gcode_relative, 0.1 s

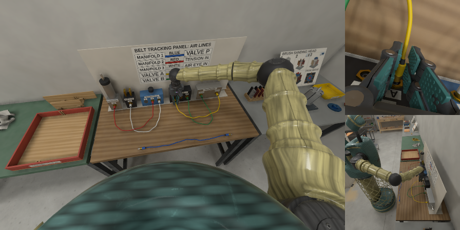R 796 -58 66, 0 -1 -100, -11 99 -1, 14. Base. Head -3 53. Camera 124 -4 786, 60 -3 -80, -5 -100 0

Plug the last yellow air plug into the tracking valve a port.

G91 G1 X2.6 Y0.3 Z0.0 A0.0 B0.0 C0.0 S0.3
